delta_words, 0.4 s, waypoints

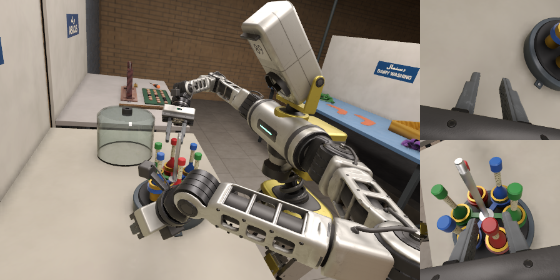R -63 354 806, 1 64 -77, -100 0 -2, 36. L -78 400 439, -46 77 44, 69 0 72, 30. Base. Camera 571, 6 39 92, 99 -16 0

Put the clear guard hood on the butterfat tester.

R left 3 up 19 away 3 L right 0 tipaway 0 B500500500
